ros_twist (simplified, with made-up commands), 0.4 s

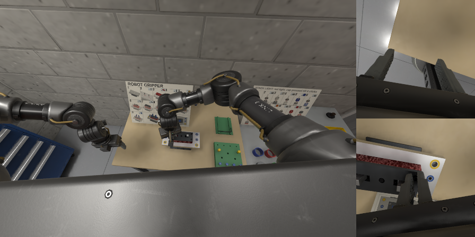R 391 20 113, 0 0 -100, -26 96 0, 9. L 336 317 151, 0 0 -100, 0 -100 0, 76. Base. Camera 117 -4 793, 51 -3 -86, -6 -100 0

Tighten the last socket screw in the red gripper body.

right_twist: {linear: {x: 0.000, y: 0.000, z: -0.001}, angular: {x: 0.00, y: 0.01, z: 0.03}}
right_gripper: {position: 0.024}
left_twist: {linear: {x: 0.000, y: 0.000, z: 0.000}, angular: {x: 0.00, y: 0.00, z: 0.00}}
left_gripper: {position: 0.076}
cmd_vel: {linear: {x: 0.000, y: 0.000}, angular: {z: 0.000}}
